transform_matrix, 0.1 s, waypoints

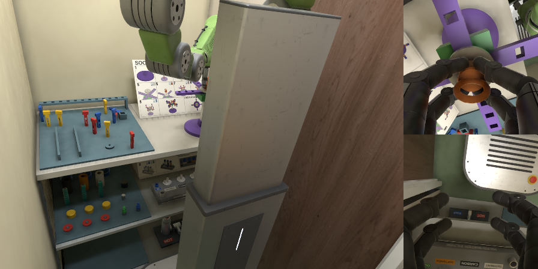R 215 -186 665, -21 0 -98, -17 99 3, 50, tips 18 -33 147, 18 33 147, -18 33 147, -18 -33 147. L 461 -203 1079, 0 0 -100, -91 42 0, 4, tips 20 10 145, 18 -10 144, -18 -9 144, -18 10 145. Base. Camera -535 404 1469, 74 -46 -49, -46 -88 13
right matrix: -0.963 -0.168 -0.209 0.215 -0.171 0.985 -0.001 -0.186 0.207 0.035 -0.978 0.665; gripper: 0.050; thumb: 0.018 -0.033 0.147; index: 0.018 0.033 0.147; middle: -0.018 0.033 0.147; ring: -0.018 -0.033 0.147
left matrix: -0.423 -0.906 -0.002 0.461 -0.906 0.423 -0.002 -0.203 0.003 0.001 -1.000 1.079; gripper: 0.004; thumb: 0.020 0.010 0.145; index: 0.018 -0.010 0.144; middle: -0.018 -0.009 0.144; ring: -0.018 0.010 0.145
base: 0.000 0.000 0.000

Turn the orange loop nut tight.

right matrix: -0.964 -0.160 -0.211 0.215 -0.163 0.987 -0.001 -0.186 0.209 0.034 -0.977 0.665; thumb: 0.019 -0.034 0.146; ring: -0.018 -0.034 0.147
left matrix: -0.976 -0.219 -0.004 0.461 -0.219 0.976 0.001 -0.204 0.004 0.002 -1.000 1.081; gripper: 0.000; thumb: 0.019 0.006 0.144; index: 0.018 -0.003 0.143; middle: -0.018 -0.003 0.143; ring: -0.018 0.003 0.142
base: 0.000 0.000 -0.001
